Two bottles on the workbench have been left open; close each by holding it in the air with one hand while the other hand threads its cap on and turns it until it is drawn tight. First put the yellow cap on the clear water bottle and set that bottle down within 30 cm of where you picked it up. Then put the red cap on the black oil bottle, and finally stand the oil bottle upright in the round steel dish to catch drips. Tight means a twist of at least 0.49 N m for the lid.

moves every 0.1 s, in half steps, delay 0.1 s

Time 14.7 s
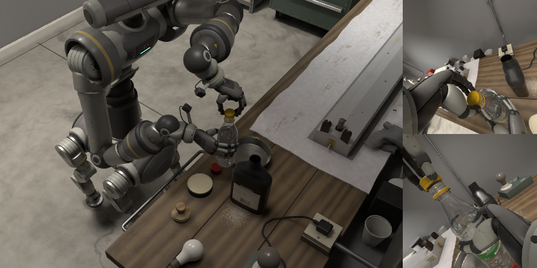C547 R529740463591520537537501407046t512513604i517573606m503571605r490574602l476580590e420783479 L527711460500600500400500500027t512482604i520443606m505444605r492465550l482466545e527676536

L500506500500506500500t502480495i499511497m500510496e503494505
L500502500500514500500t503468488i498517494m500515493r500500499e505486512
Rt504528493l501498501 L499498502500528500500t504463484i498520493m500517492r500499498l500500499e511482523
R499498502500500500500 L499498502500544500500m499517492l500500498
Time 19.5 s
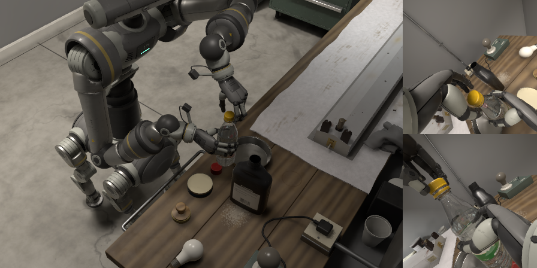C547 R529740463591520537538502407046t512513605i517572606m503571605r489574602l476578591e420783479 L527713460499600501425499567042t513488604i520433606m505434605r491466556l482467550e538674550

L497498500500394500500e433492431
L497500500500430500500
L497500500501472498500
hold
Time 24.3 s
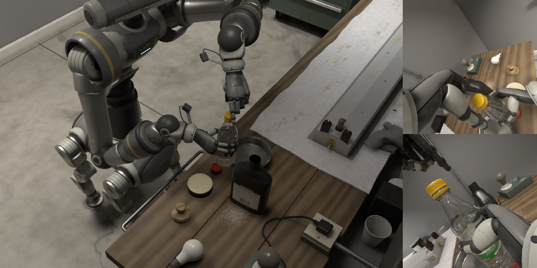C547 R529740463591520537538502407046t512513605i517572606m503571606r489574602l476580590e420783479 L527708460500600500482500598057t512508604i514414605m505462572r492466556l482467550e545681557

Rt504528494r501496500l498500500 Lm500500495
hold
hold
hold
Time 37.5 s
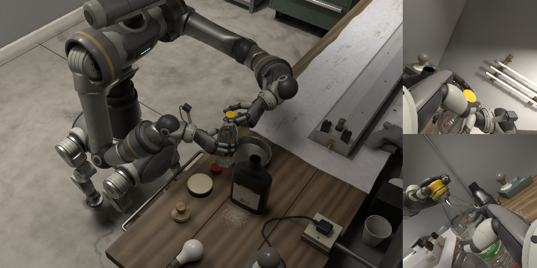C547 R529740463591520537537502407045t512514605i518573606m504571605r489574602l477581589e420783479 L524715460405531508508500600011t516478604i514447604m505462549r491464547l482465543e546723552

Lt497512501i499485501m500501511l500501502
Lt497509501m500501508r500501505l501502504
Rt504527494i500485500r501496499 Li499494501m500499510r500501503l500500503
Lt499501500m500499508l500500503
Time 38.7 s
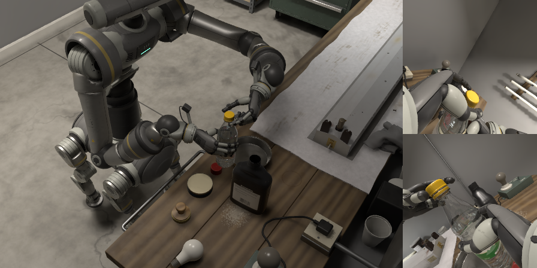C547 R529740463591519537538501407045t512514605i518573606m504571605r490574602l477581589e420783479 L526715460409531471470500595030t513489604i512432606m505461567r491466555l482467550e552726568

L497498503500462500500m500501498
L497500503500464500500
L497500503500466500500m500501497
L497500503502470501500
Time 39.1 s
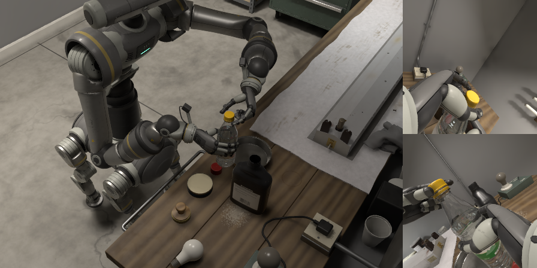C547 R529740463591519537538501407045t512514605i518573606m503571605r490574602l477581589e420783479 L526715460421531448445500584030t513489604i512432606m505462566r491466555l482467550e556718578

L496498505502474501500m499501497e502478513
L496500502500474500500m499501497
L500500500500470500500m500502497
L500498500500464500500
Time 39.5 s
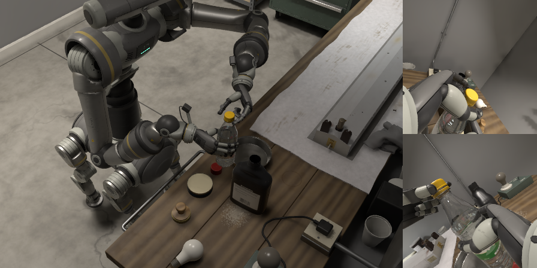C547 R529740463591520537537502407045t513514605i518573606m503571605r490574602l477581589e420783479 L525715460433532433429500571029t513489604i512432606m504463562r491466555l482467550e557713582

L499498502499460502500m500501499
L497498500499460502500
L497498500498460499500
L497498500498460499500
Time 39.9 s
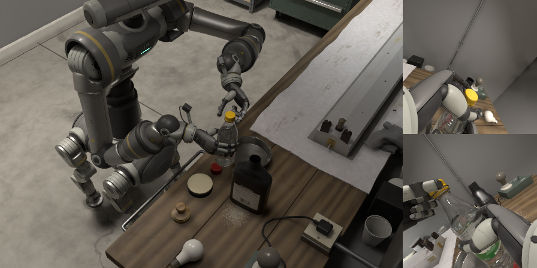C547 R529740463591520537538502407045t513514605i518573606m503571605r490574602l477581589e420783479 L526715459455531417412500548028t513489604i512432606m505464561r491466555l482467550e554724578

L497500500500460500500m500500501
L497500500500460500500m501499501e485508453
L497500500500460500500
L494500500500462500500
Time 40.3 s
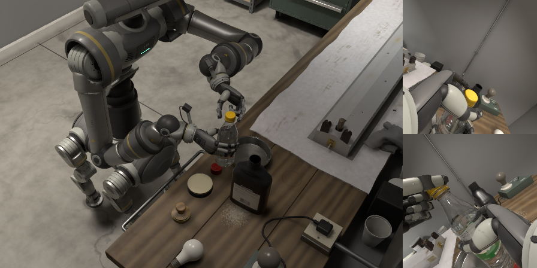C547 R529740463591520537537502407045t513514605i518573606m503571605r490574602l477581589e420783479 L526715459482531407402500519029t513489604i512432606m505464562r491466555l482467550e551729569

L494502500500462500500m500500501
L497500500500462500500e478494443
L497500500500474500500
hold
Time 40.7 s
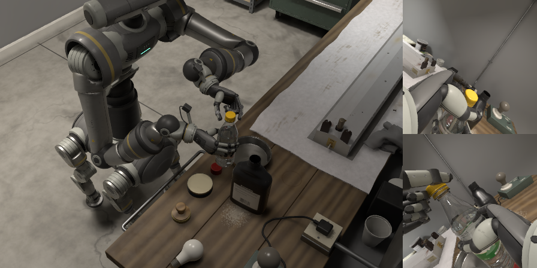C547 R529740463591520537538502407045t513514605i518573606m503571605r490574602l477581589e420783479 L526715459507530405400500492029t513489604i512432606m505464563r491466555l482467550e547729557

hold
L503502500
Ri499484500m501494499l501500500 L507504498t500498500i500502500
Lt500495500i500505500
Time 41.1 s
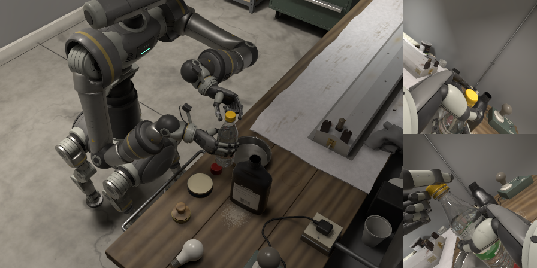C547 R529740462591520537537502407045t513514605i518573606m503571605r490574602l477581589e420783479 L527715459509530405400500490029t513489604i512433606m505464563r491466555l482467550e546729555

Lt500495500i500505500
Lt500495500i500506500
Lt500496500i500506500
Lt500496500i500506500
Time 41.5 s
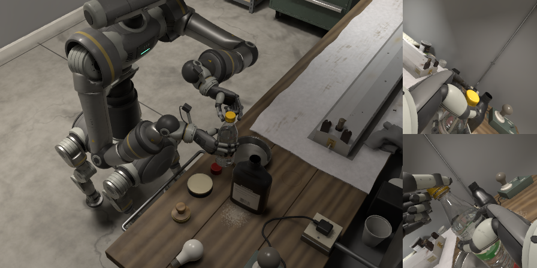C547 R529740463591520537538502407046t513514605i517573606m504571605r490574602l477581589e420783479 L527715459509530405400500490020t513484604i512439606m505464563r491466555l482467550e546729556

Lt500496500i500506500
Rt503527494r500497500l499501500 Lt500496500i501506500
Lt500501500i501507500
Lt501487497i502514495m500500499r500500499
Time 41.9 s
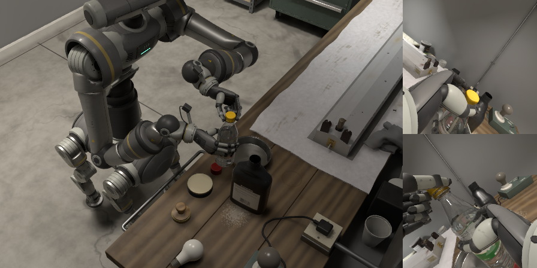C547 R529740463591520537538502407046t513514605i517573606m504571605r490574602l477581589e420783479 L527715459509530405400500490015t513482605i513444606m505464563r491466555l482467550e546729556

Lt502473491i504526488m500500497r500500498l500500498
Lt504461483i506533481
L499500502500502500500i506530483m500500497r500500498
L500500500500514500500i505529483m500500498r500500498l501500498
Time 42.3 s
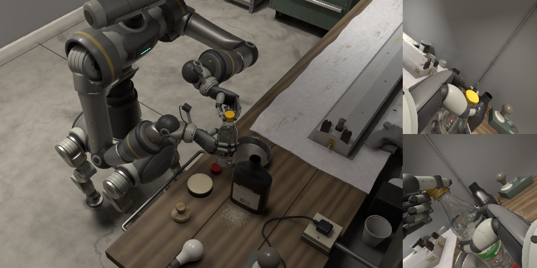C547 R529740463591520537538501407045t512514605i517573606m504571605r490574602l477581589e420783479 L527716459509530405400500491011t513480604i514450604m505463559r492466553l482467548e546729556

L503500497500530500500t504463483m500500498r500500498
L503500497501538498500m500500498r500500498l501500498e522496551
L500500497501538498500m500500498r500500498l500500498
L500500497500540500500
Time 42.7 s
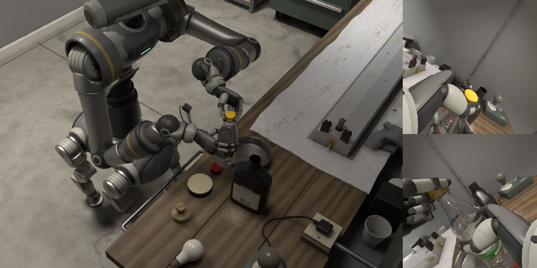C547 R529740463591520537537501407046t512514605i517573606m504571605r490574602l477582589e420783479 L527716458488531406401501512009t514478604i513450604m505462555r492466551l483467546e549729563

L501500498500540500500m500500499r500500498l500500498e518490550
L502500501500540500500
L499498502500540500500t501468485m500501501r500499498l500499499
L500498503502540501500
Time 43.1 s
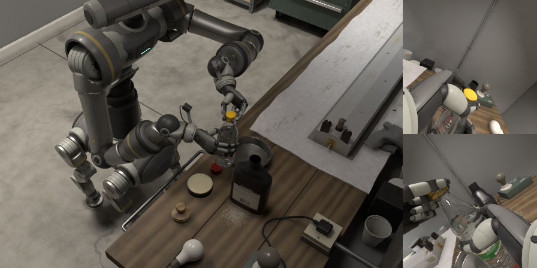C547 R529740463591520536537501407046t512514605i517573606m504571605r490574602l477582589e420783479 L526716458462531413408501540007t517476603i514451603m505461551r492466549l482467544e553728573

L502498501502542501500
L502498501500542500500e513448527
L500498503500538500500
L500496503499524502500t498469485m500500503r500499499l500499499
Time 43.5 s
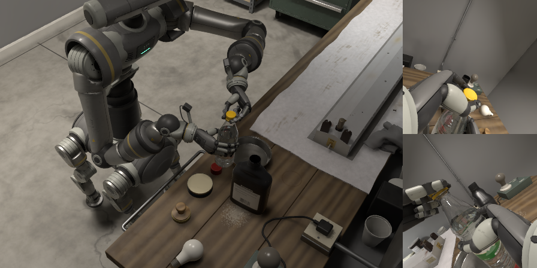C547 R529740463591520536536501407046t512513605i517573606m504571605r490574602l477582589e421783479 L526716458439532427423500564006t518475604i514452603m505462549r492465548l482466544e555721579

L502498501499512502500
L499498502
hold
hold
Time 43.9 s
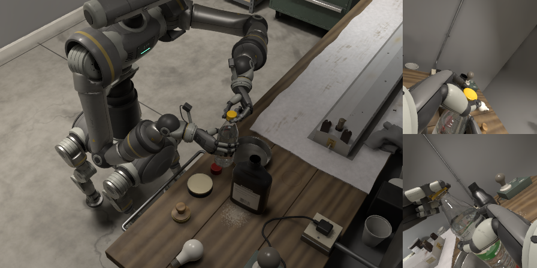C547 R529740463591520536536501407046t513513605i517573606m504571605r490574602l477582589e421783479 L526716458434531431428500569006t518475603i514452603m505462549r492464547l482465543e556717580

L497498500500512500500t496469484
L497500500500520500500
L499498502500522500500
L499496502500520500500
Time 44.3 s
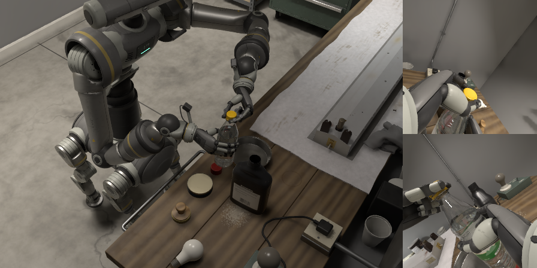C547 R529740462591520535536501407046t513513605i517573606m504571605r490574602l477582589e421783479 L526716458429531437433500575006t518475603i514452603m505463548r492464547l482465543e556713581

L499496502500514500500
Ri501484499m499494499r500499500
hold
hold
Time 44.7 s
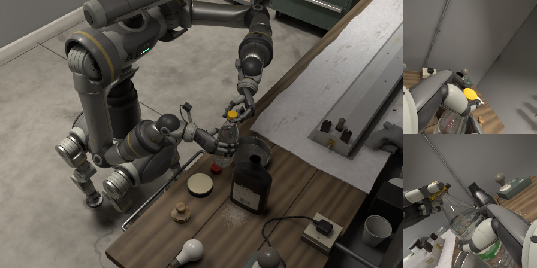C547 R529740462591520535536501407046t514513605i517573606m503571605r490574602l477582589e421783480 L526716459425530441438500579005t518475603i514452603m505462548r492464547l482465543e556706580

Lt498477490i504522489m500500502
Lt498491497i501508497m500500501
Lt499500500i500499500
Lt499500500m500500501
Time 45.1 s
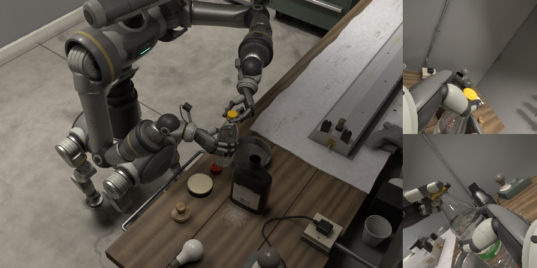C547 R529740463591520535536501407045t513514605i518572605m503571605r490574602l477582589e421783480 L526716459425530441438500579007t519477604i514451604m505462548r492464547l482465543e556706580

Lt499500500
Ri500486500r501497500 Li500501500
Lt499502500i500498500m500501501r500500501l500500501
Lt498506500i500492501m500501502r500500502l500501503
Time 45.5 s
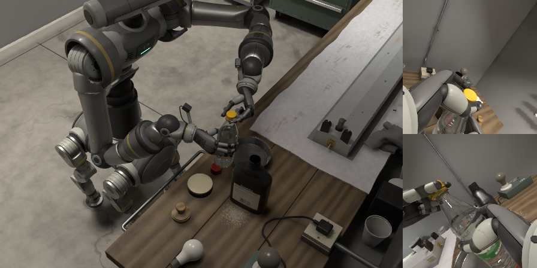C547 R529740463591520537537501407045t513514605i518572606m503571605r490574602l477582589e420783479 L526716459424530442439500579011t518478604i513448604m505462549r492464547l482465543e556707580

Lt496511500i500485501m500501510r500501503l500501502
Lt496510500i499485500m500501511r500503503l501502504
Lt497506500i499492500m500498511r500501505l500501503
Lm500498510l500500503
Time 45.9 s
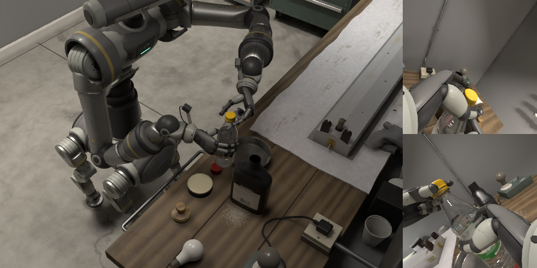C547 R529740462591520537537502407045t513514605i517573606m503571605r490574602l476582589e420783479 L526716459424531442439500580027t514488604i513433605m505464558r492466551l482467546e556707580

L502498501m499498508l500500502
L509490508t499503500i500497500m499499507r500500502
Rt501526494i501484500m500494499r499498500 L518482516501500498500t499501500i500499500
L526478522504500495500t499503500i500497500m500500503l500500501
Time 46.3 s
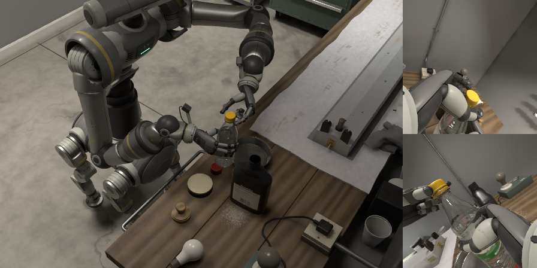C547 R529740462591519537538502407045t513514605i517573606m503571605r490574602l477582589e420783479 L527714460424531442440500580031t513491604i512431605m505462567r492466555l482467549e557707581

L529478525505502491500t500501500i500499500m500502498
Rt503527494r500496500 L524486527509504487500t500502500i500498500m501502497
R497498497 L519494524514506481500
R488494484500502500500 L511500521517508475500m500500496
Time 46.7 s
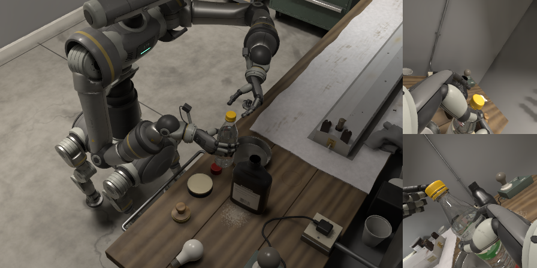C547 R529740463591520537538502407045t512514605i518573606m503571605r490574602l477582589e420783479 L533711466426540446441500581033t513492604i512429605m505464566r492466555l482467550e557707586

R475492465e474490478 L507508517519508472500
R463490449500504497500e461486469 L501512514519506469500t500501500i500499500
R456488438500506497500e454484468 L496514510518506468500
R454486431500508497500e454480468 L491518508513504467500t500502500i500498500
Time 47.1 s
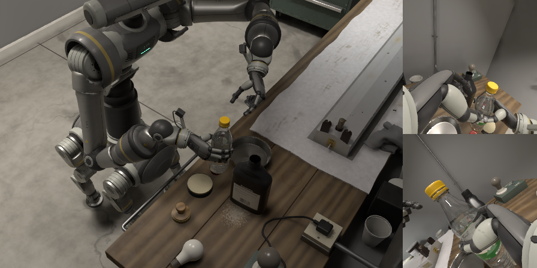C547 R523739454592518535535501406045t512514605i518573606m503571605r490574602l477582589e415781475 L534714469435562457446502584034t512493604i512428605m505464563r492466555l482467550e557701586

R455488424498508499500 L486518504509502465500t500501500i500499500
R463492417500510500500t504526494r500497500 L480522499505502464500t500502500i500498500
R474492414501510498500 L477524493503500463500t500501500i500499500e493470486
R487498414500510500500 L477526496503500463500t500502500i500499500e493472483
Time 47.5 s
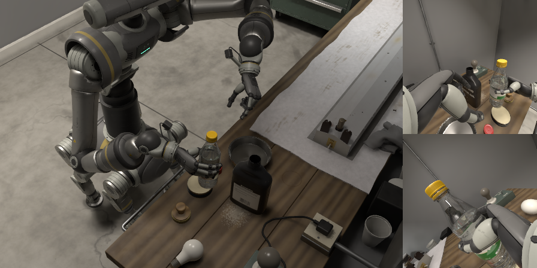C547 R515737437594517529529501404045t512514605i518573606m503571605r490574602l477582589e406777468 L531719470453580462449511585037t512495604i512427605m505464563r492466555l482467550e556695584

R493500414498512499500 L477524496503500463500t500501500e493478481
R499508419500512500500 L476526495502500464500t500501500i500499500e494486476
R505516427500512500500 L476526495502500464500
R510524440499512502500 L476528495503500463500t500501500i500498500
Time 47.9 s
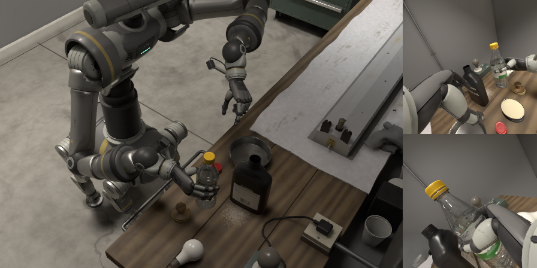C547 R514738418596517521521501402045t512514605i518573606m503571605r490574602l477582589e405772463 L527725469477590463453523585039t512496604i512426605m505464563r492466555l482467550e554690580

R511526454499510502500 L476526495502500462500
R509524465500508500500 L477526496502500464500
R507520474500506500500 L479524497502500467500
R505510486 L481520497502500473500
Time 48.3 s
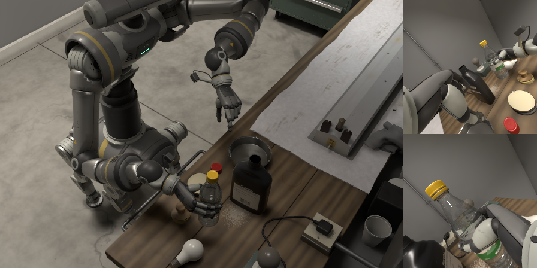C547 R516744408598517514515501401045t512514605i518573606m503571605r490574602l477582589e409772462 L523731467502594465461533586040t512497604i512424605m505464563r492466555l482467550e553690573

L486514498501500480500
L492508501
L497504500500500497500
L500500500
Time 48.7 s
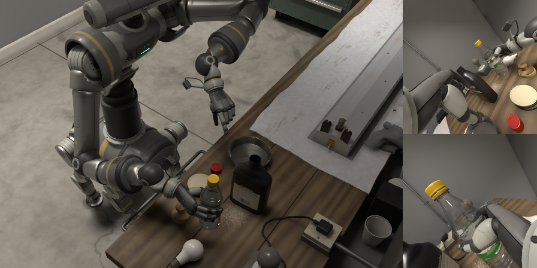C547 R516745407598517514514501401045t512514605i518573606m503571605r490574602l477582589e410772462 L521734467513593465465537586040t512497604i512424605m505464563r492466555l482467550e552689568

hold
hold
hold
hold
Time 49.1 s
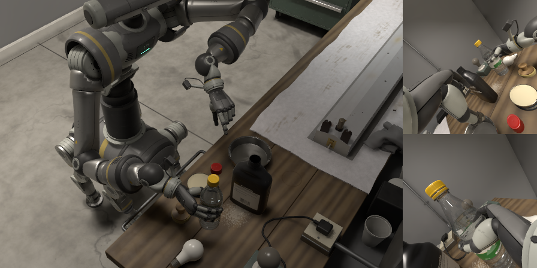C547 R516745407598517514514501401045t512514605i518573606m503571605r490574602l477582589e410773462 L521734467513593465465537586040t512497604i512424605m505464563r492466555l482467550e551690568

R499498502
hold
Rt505526494i500484500m501494499l499500500
hold
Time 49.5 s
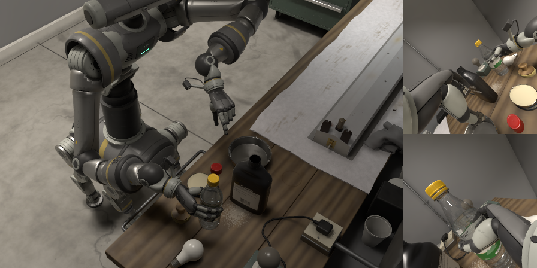C547 R516745407598517514514501401045t512514605i518573606m503571605r490574602l477582589e410773462 L521734467513593465465537586040t512497604i512424605m505464563r492466555l482467550e551690568

hold
Lt500501500
Lt500504501i502496501m500499510
Lt500508500i505491500m499490527
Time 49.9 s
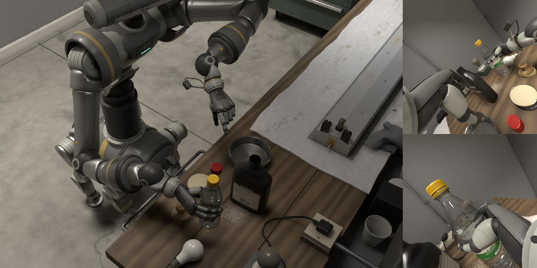C547 R516745407598517514514501401045t514514605i517573606m504571605r490574602l476582589e410773462 L521734467513593465465537586041t512497604i512424605m505464563r492466555l482467550e551690568

Lt500511499i505489499m499465539
Rt502526494r500498500 Lt500510499i506492499m500454532
Li504495499m501458515
Lm502476502
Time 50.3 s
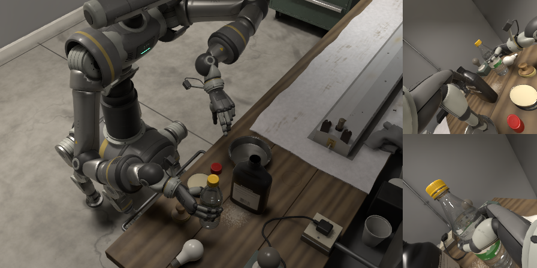C547 R516745407598517514514501401045t513514605i517573606m504571605r490574602l476582589e410773462 L521734467513593465465537586077t512509604i519412605m504427605r492466555l482467550e551690568

Rr500496500l501500500 Lm501489499
hold
Li500498499
hold
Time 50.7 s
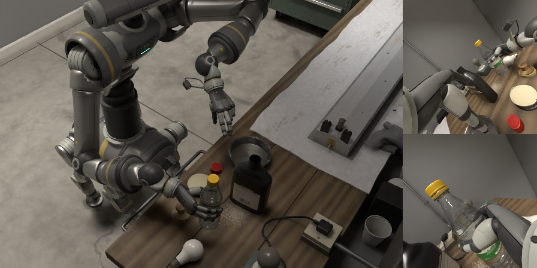C547 R516745407598517514514501401045t513514605i517573606m504571605r490574602l477582589e410773462 L521734467513593465465537586081t512511603i520413605m505411605r492466555l482467550e551690568

Rl499501500
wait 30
Rt504526494m499494499l501500500
hold
hold
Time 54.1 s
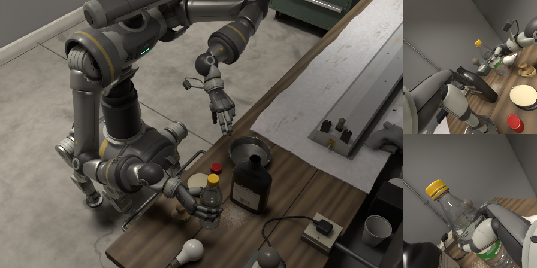C547 R516745407598517514514501401045t513514605i517573606m504571605r490574602l477582589e410773462 L521734467513593465465537586081t512511603i520413605m505410605r492466555l482467550e551690568

Rm500494499r500497499
hold
Rr500498500l499500500
Rr500499500
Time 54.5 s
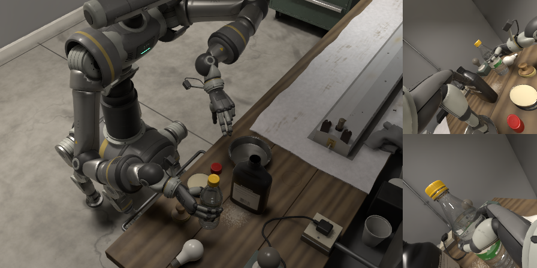C547 R516745407598517514514501401045t513514605i517573606m503571605r490574602l477583589e410773462 L521734467513593465465537586081t512511603i520413605m505410605r492466555l482467550e551690568

hold
Rr500497500l500499500
hold
hold
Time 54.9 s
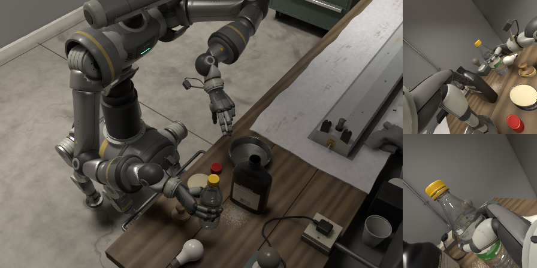C547 R516745407598517514514501401045t513514605i517573606m503571605r490574602l477582589e410773462 L521734467513593465465537586081t512511603i520413605m505410605r492466555l482467550e551690568

hold
Rt502526494r500499500l499500500
hold
hold
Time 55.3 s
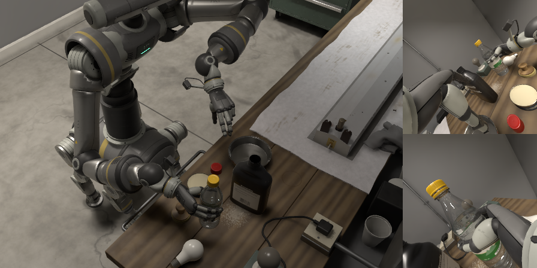C547 R516745407598517514514501401045t514514605i517573606m503571605r490573602l477581589e410773462 L521734467513593465465537586081t512511603i520412605m505410605r492466555l482467550e551690568

hold
hold
hold
Rt501526494r501498500
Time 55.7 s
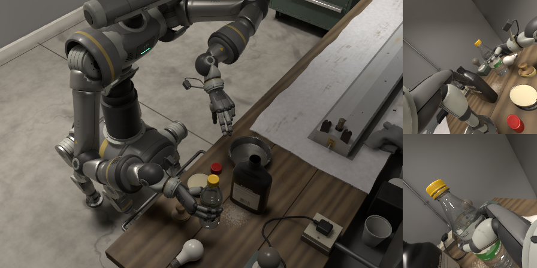C547 R516745407598517514514501401045t513514605i517573606m503571605r490574602l477581589e410773462 L521734467513593465465537586081t512511603i520412605m505410605r492466555l482467550e551690568

hold
hold
Rr500497500
hold
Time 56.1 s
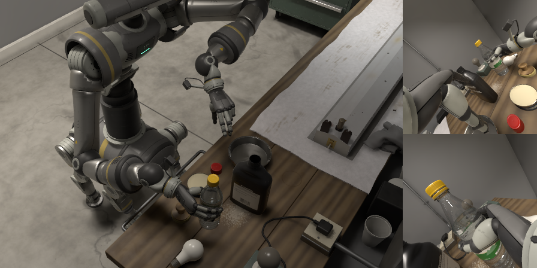C547 R516745407598517514514501401045t512514605i517573606m503571605r490574602l477581589e410773462 L521734467513593465465537586081t512511603i520412605m505410605r492466555l482467550e551690568

hold
hold
hold
hold
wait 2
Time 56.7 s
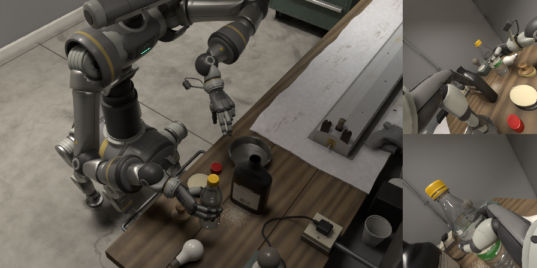C547 R516745407598517514514501401045t512514605i517573606m503571605r490574602l477582589e410773462 L521734467513593465465537586081t512511603i520412605m505410605r492466555l482467550e551690568

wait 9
Rt504526494m501494499
hold
hold
hold
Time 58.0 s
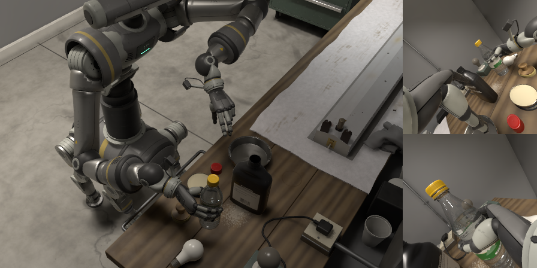C547 R516745407598517514514501401045t513514605i517573606m504571605r490574602l477581589e410773462 L521734467513593465465537586081t512511603i520412605m505410605r492466555l482467550e551690568

hold
hold
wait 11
Rt502526494r499498500l500501500
hold
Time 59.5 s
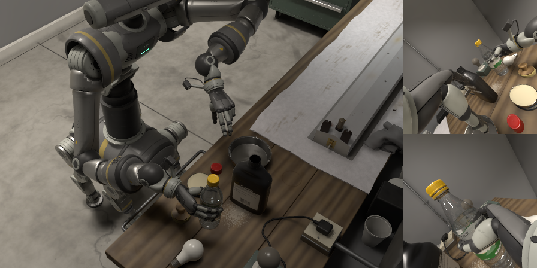C547 R516745407598517514514501401045t513514605i517573606m504571605r490574602l477581589e410773462 L521734467513593465465537586081t512511603i520412605m505410605r492466555l482467550e551690568

hold
Rm500494499r500496500l500502499
Rl500499500
hold
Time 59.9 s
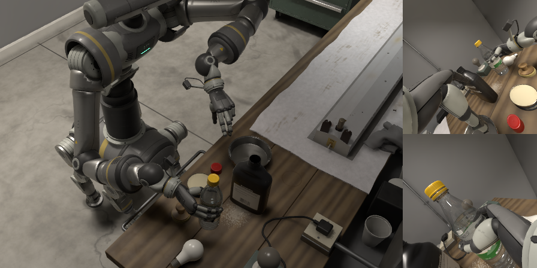C547 R516745407598517514514501401045t511514605i517573606m504571605r489574602l477583588e410773462 L521734467513593465465537586081t512511603i520412605m505410605r492466555l482467550e551690568

Rt504526494r500497499l499500500
Rl500494503
hold
Rt505527494r500498500l500495502
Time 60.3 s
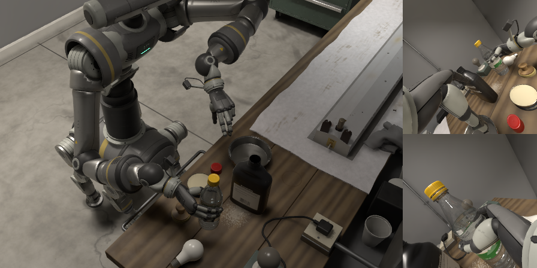C547 R516745407598517514514501401045t512514605i517573606m504571605r489574602l476581590e410773462 L521734467513593465465537586081t512511603i520412605m505410605r492466555l482467550e551690568

Rr500499500l500499500
hold
Rt501527494l501498501
hold
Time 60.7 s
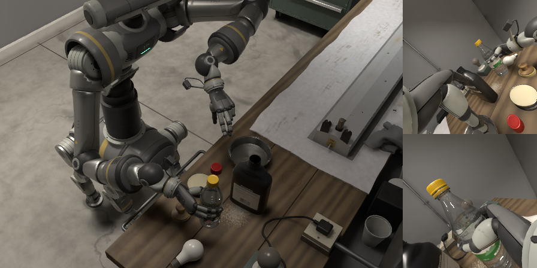C547 R516745407598517514514501401045t515514605i517573606m504570605r489574602l476579590e410773462 L521734467513593465465537586081t512511603i520412605m505410605r492466555l482467550e551690568

hold
Rt501527494l501500500
hold
hold
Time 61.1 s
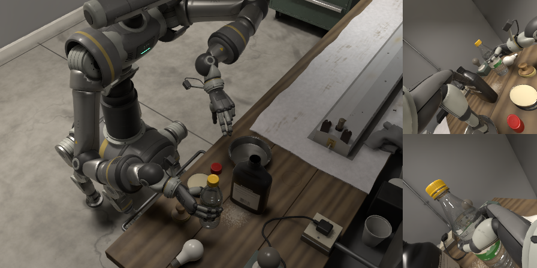C547 R516745407598517514514501401045t513514605i517573606m504571605r489574602l476580590e410773462 L521734467513593465465537586081t512511603i520412605m505410605r492466555l482467550e551690568

hold
hold
Rr500497500l501500500
hold
